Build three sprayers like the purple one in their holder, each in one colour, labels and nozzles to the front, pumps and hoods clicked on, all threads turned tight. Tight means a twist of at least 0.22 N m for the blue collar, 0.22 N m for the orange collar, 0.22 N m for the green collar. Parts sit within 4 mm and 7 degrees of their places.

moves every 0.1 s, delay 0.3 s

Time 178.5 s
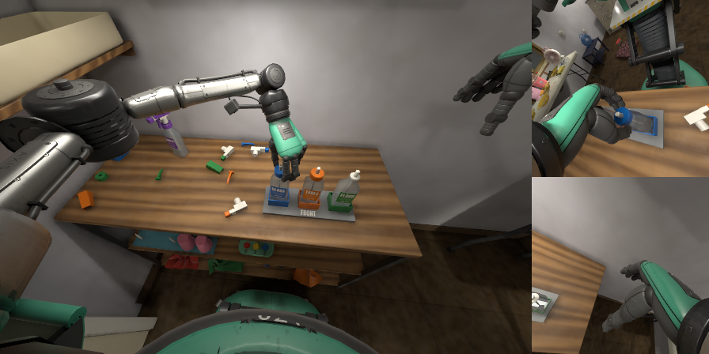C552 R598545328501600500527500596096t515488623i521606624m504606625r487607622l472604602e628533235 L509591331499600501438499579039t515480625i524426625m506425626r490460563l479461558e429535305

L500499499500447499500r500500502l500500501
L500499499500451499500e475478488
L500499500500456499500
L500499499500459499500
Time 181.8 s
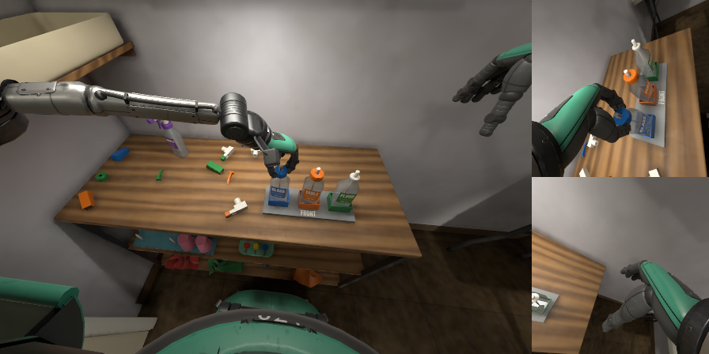C552 R598546328501600500527500596096t515488623i521606624m504606625r487607622l472604602e627533235 L509591331499600501410500457029t516475624i523432625m507431625r490459557l479460552e409522297

L500500500499551500500
L500500500500554500500t499484496r500498499
L501500500500554500500e545508515
L500500500500554500500
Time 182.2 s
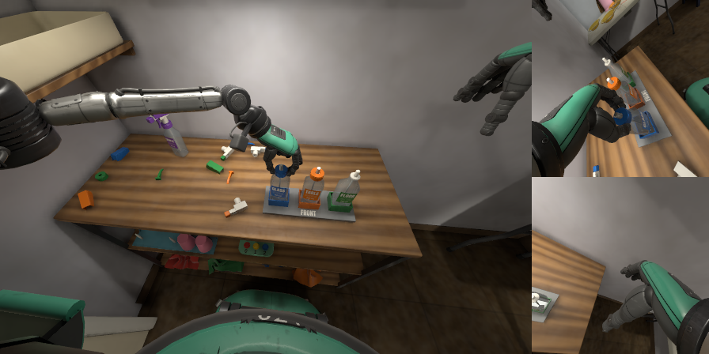C552 R598545328501600500527499596096t515488623i521606624m504606625r487607622l472604602e628533235 L509591330500600500402499521029t516475624i523432625m507431625r490458556l478458551e415535301

L500500500500554500500e553498511
L500500499500554501500e554493508
L500499500501549501500
L500499500501531501500
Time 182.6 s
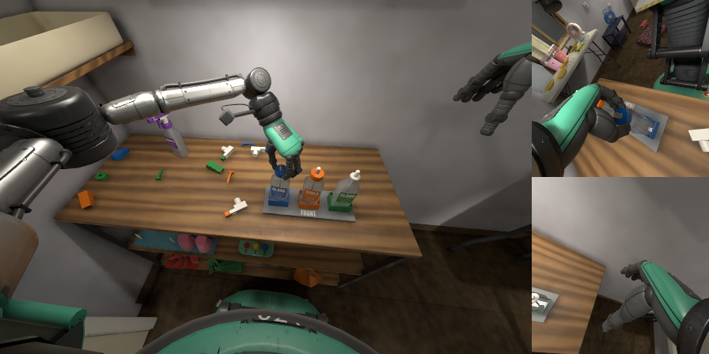C552 R598546328501600500527499596096t515488623i521606624m504606625r487607622l472604602e627533235 L509591331501600500444500583029t515475624i523432625m507431625r490457556l478458551e433537306

L499499500500513501500
hold
L499500500
hold
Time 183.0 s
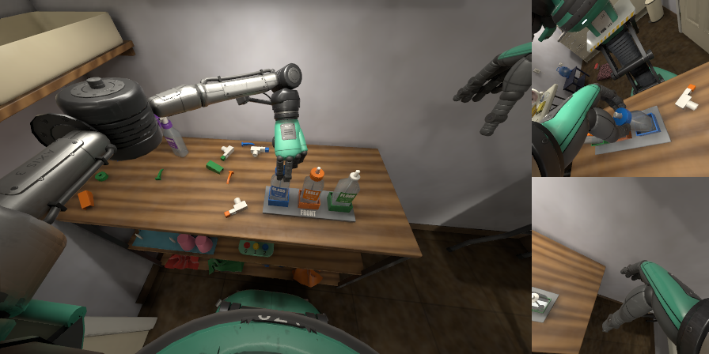C552 R598546328501600500527499596096t515488623i521606624m504606625r487607622l472604602e627533235 L509591330501600500495500600029t515475624i523432625m507431625r490457556l478458551e446536307

hold
Lt500489498i500505499m500506499
Lt500497500i500502500m500502500
Lt500501500i500499500m500499500
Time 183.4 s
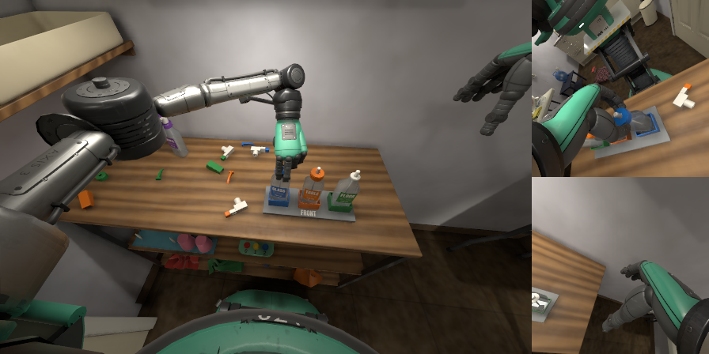C552 R598545328501600500527499596096t515488623i521606624m504606625r487607622l472604602e627533235 L509591331501600500496500600029t515475624i523432625m507431625r490457556l478458551e446536307

Lt500501500i500498500
Lt500502500i500498500m500498500
Lt500502500i500497500m500498500
Lt500504500i500497500m500496500
Lr500501502l500501501
Lt500502500i500498500r500502504l500501504
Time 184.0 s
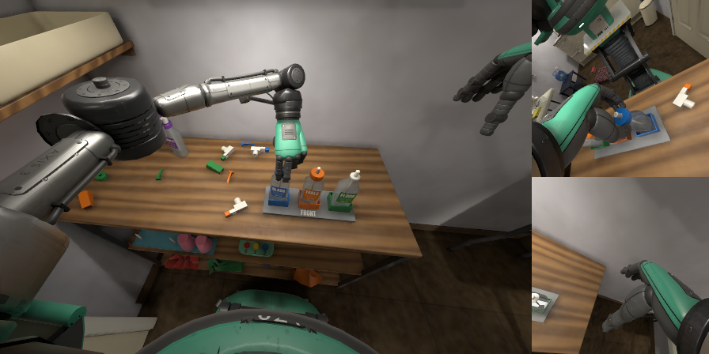C552 R598546328501600500527499596096t515488623i521606624m504606625r487607622l472604602e627533235 L509591331501600500496500600033t515478625i524430625m507429626r490457556l478458551e446536307

Lr500503505l500501503
L500500500500495500500r500501506l501501505
L500500500501477500500e479499500
L499500500501458500500r500500504l500500503
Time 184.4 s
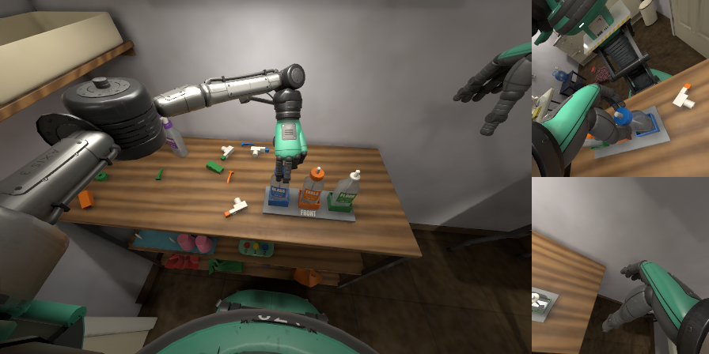C552 R598545328501600500527499596096t515488623i521606624m504606625r487607622l472604602e627533235 L509591331501600500496500600040t515481625i524426625m507425626r490458558l478459553e446536307

L498499500500448500500l500500502e450500495
L499499499499446500500r500500502l500500502
L500499500500446500500r500500502e450495488
L500499500500446499500
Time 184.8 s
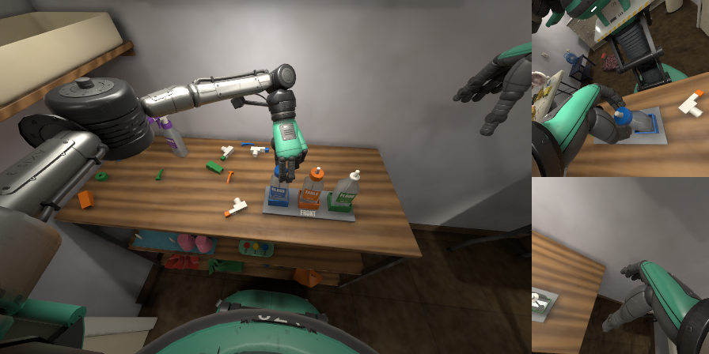C552 R598546328500600500527499596096t515488623i521606624m504606625r487607622l472604602e627533235 L509591331500600501459499591040t515481625i524426625m507425626r490459564l478460557e433536306

L500499499501446499500l501501501e457486484
L500499499501448499500
L500499499500453499500
L500499499500457499500e487475492
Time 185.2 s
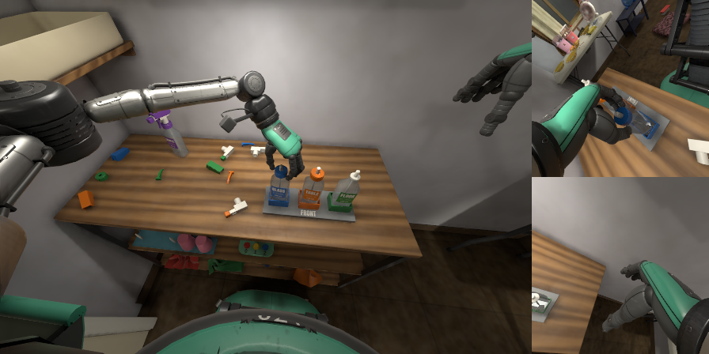C552 R598546328500600500527500596096t515488623i521606624m504606625r487607622l472604602e627533235 L509591331499600501407499538040t515481625i524426625m507425626r490460566l478460559e415533301

L500499499500460499500e493480495
L500499499500461500500
L500500499500460500500
L501499500500456500500
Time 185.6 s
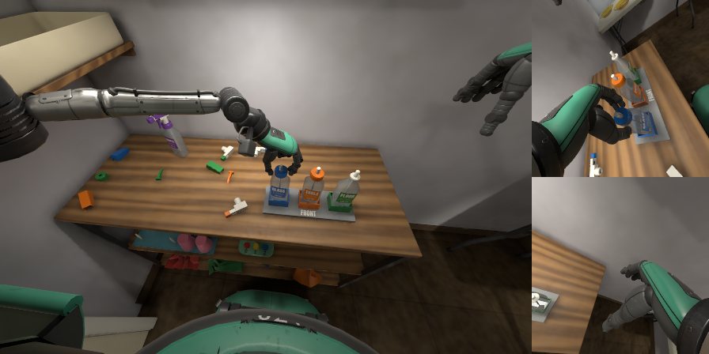C552 R598546328501600500527499596096t515488623i521606624m504606625r487607622l472604602e627533235 L509591331499600501404499474040t515481625i524426625m507425626r490460566l479461560e409524297

L501499501501451500500
L501500501501447500500
L501500501501446500500e538504516
L500500501500446500500
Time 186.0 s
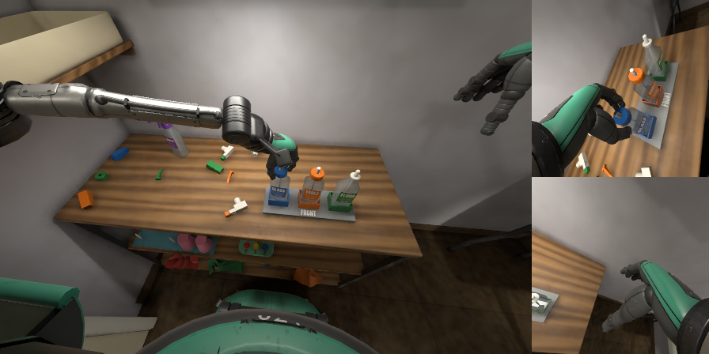C552 R598545328501600500527499596096t515488623i521606624m504606625r487607622l472604602e627533235 L509591330500600500435500424040t515481625i524426625m507425626r490460566l479461560e412523299

L500499501500446501500t500498500i500501500m500502500e548504514
L500500499500461501500t500494500i500505500m500506500
L500500499500481501500
Lt500495500i500505500m500506500
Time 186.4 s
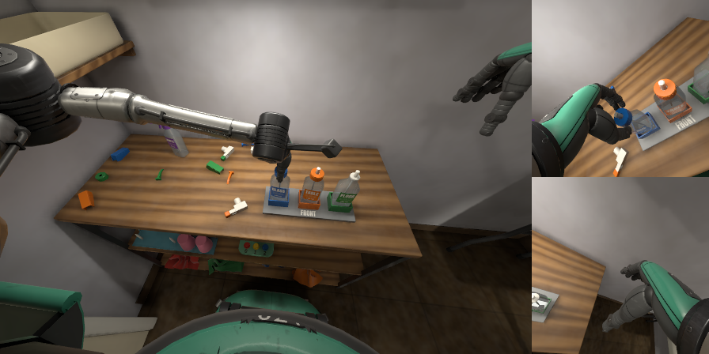C552 R598546328501600500527499596096t515488623i521606624m504606625r487607622l472604602e627533235 L509591331501600501504501400040t515481625i524426625m507425626r490460566l479461560e428526305

Lt500500499i500505500m500501500
Li500503500m500501499
Lt500493498m500504498r500500499
L501500500t501486498i499503499m500506498r500500497l500500498
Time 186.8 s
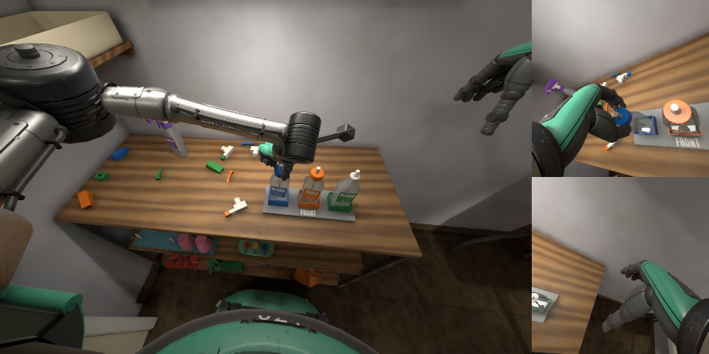C552 R598545328501600500527499596096t515488623i521606624m504606625r487607622l472604602e627533235 L509590331500600501530501404032t515477625i524431626m507430626r490460566l479461560e433526306

L500500500500501500500t501485498i499504499l501500497
L500500500500515500500t501487498r500500497
L499500500500535500500m499507498r500500497l501499497
L499500500500549500500i499506498r500500497e458493488
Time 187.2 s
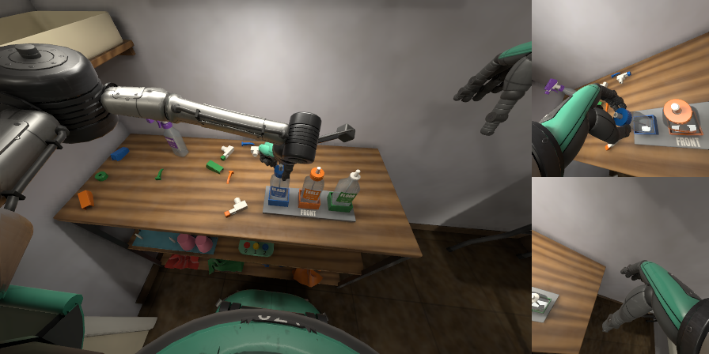C552 R598545328501600500527499596096t515488623i521606624m504606625r487607622l472604602e627533235 L509591331500600501529501404030t515477624i524432626m507431625r490460565l479461559e433526306

L499500500500553500500t500486497i499507498m499508498r500500497l500500498
L500500500500554500500t499484496r500500497l500500498
L500500499500554499500i499507498l500500498e466496484
L500500500499550499500r500499497l500499498e478489488
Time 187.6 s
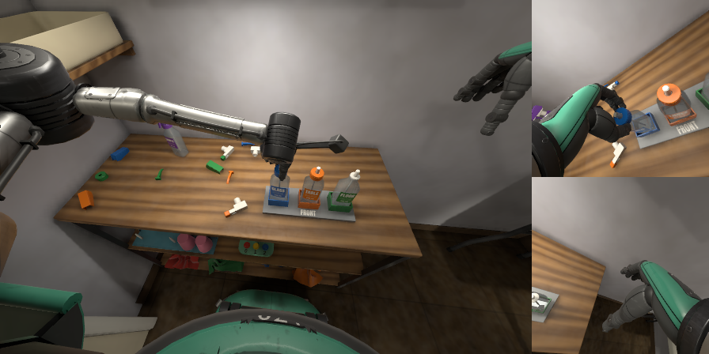C552 R598545328501600500527499596096t515488623i521606624m504606625r487607622l472604602e627533235 L509591331499600501480501402029t517476625i524432625m506431625r490460561l479460555e419524302

L499500500499545499500l500499498
L500500501500541499500
L500500501500539499500
L501499501500538499500t499484496m501508497r499499499l500499499e502522503
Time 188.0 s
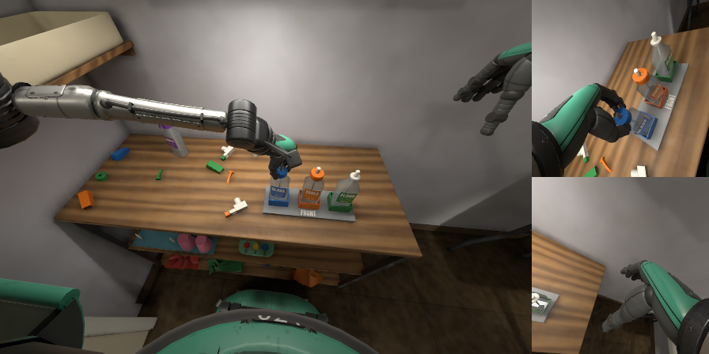C552 R598545328501600500527499596096t515488623i521606624m504606625r487607622l472604602e627533235 L509591330499600501420499440029t516476624i523432625m505432626r490459558l479460553e409522298

L501499500500540499500e507533505
L500500500500546500500
L500500500500551500500t498484496r500498499
L500500500500554500500
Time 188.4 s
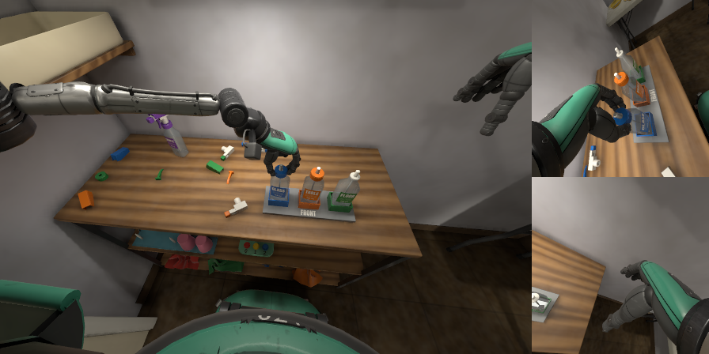C552 R598545328501600500527499596096t515488623i521606624m504606625r487607622l472604602e627533235 L509591331499600501401499484029t516476624i523432625m506432626r490459557l479459552e409526298

L501500500499554500500e545508515
L500500500500554500500
L500500500500554500500e553497511
L500500500500554501500
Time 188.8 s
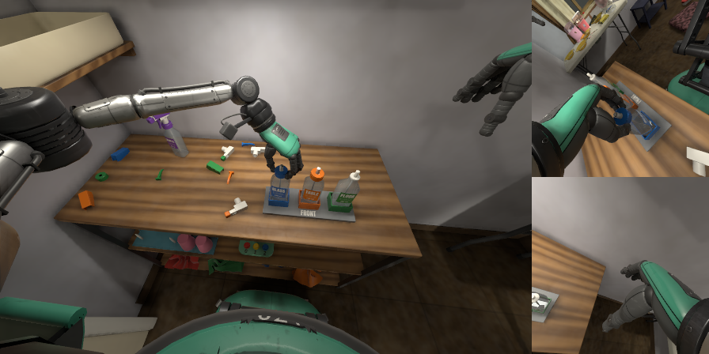C552 R598546328501600500527499596096t515488623i521606624m504606625r487607622l472604602e627533235 L509591330500600501418500558029t515476624i523432625m507431625r490457556l478458551e424537304

L500499500500548501500e549491504
L500499500501529501500
L500499500501511501500
hold
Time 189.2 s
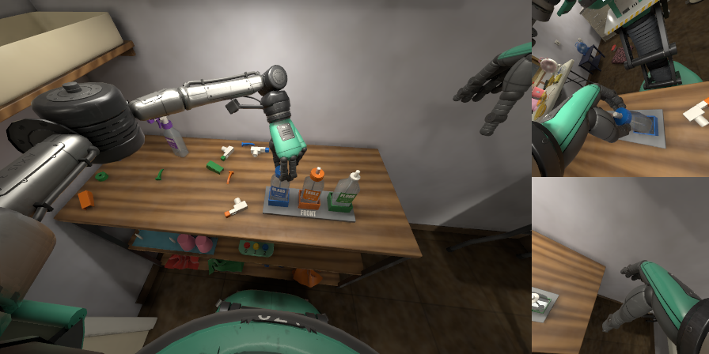C552 R598546328501600500527499596096t515488623i521606624m504606625r487607622l472604602e627533235 L509592330501600500479501598029t516476624i523432625m507432625r490457556l478458551e444536307

hold
Lt495484496m500507498
hold
hold
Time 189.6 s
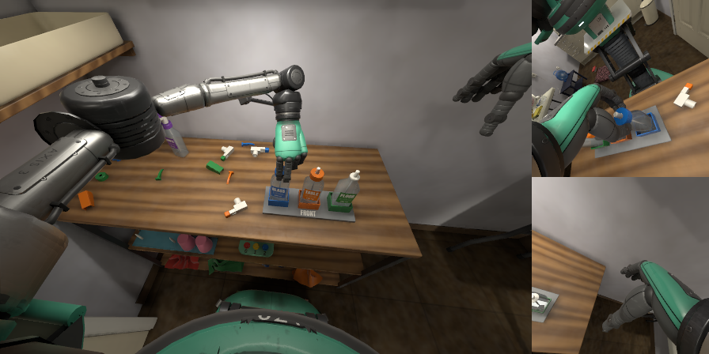C552 R598546328501600500527499596096t515488623i521606624m504606625r487607622l472604602e627533235 L510591330501600500495500600029t517476624i523432625m506432625r490457556l478458551e446535307

L499499500
hold
hold
Lt494485496
Lt494486496i500507499m500507498
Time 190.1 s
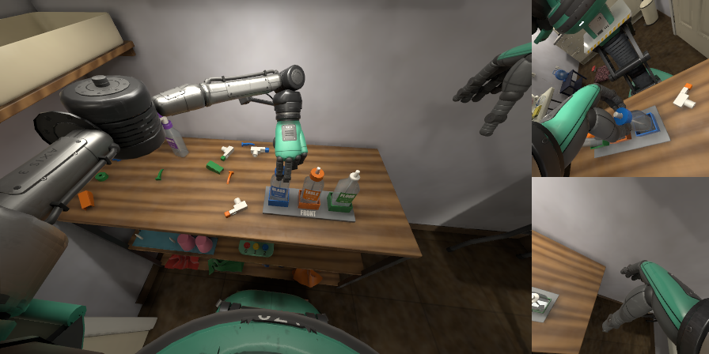C552 R598546328501600500527499596096t515488623i521606624m504606625r487607622l472604602e627533235 L509591331501600500495500600029t516476624i524431625m506432626r490457556l478458551e446535307

Lt497494498i500503499m500503499
Lt501500500i500499500m500499500
L500499500t501501500
Lt500502500i500498500m500498500
Lt500502500i500498500m500498500
Lt500504500i500496500m500496500
Lt499503500m500496500r500501502l500501501
Li500498500r500502503l500501504
Lt498501500r500502507l500501503
Lr500500505l501501505
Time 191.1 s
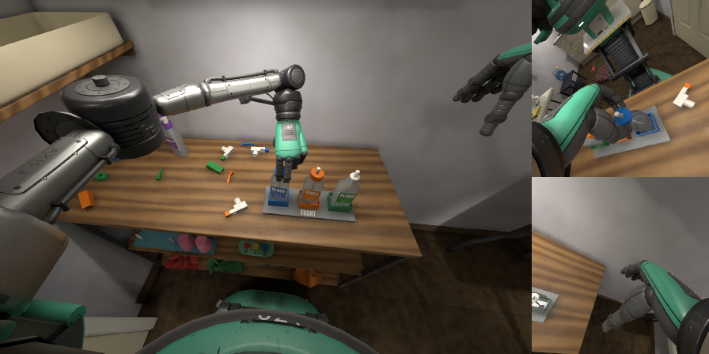C552 R598546328501600500527499596096t515488623i521606624m504606625r487607622l472604602e627533235 L509591331500600500496500600037t517480624i524427625m506427626r490457556l478458551e446535307

L500500500500486500500t499500500r500501503l500500503
L500500500500466500500r500500502l500500503
L499500500500452500500r500500502l500500502e454502497
L498499499500449500500t500499500i500501500m500502500r500501503l501501503
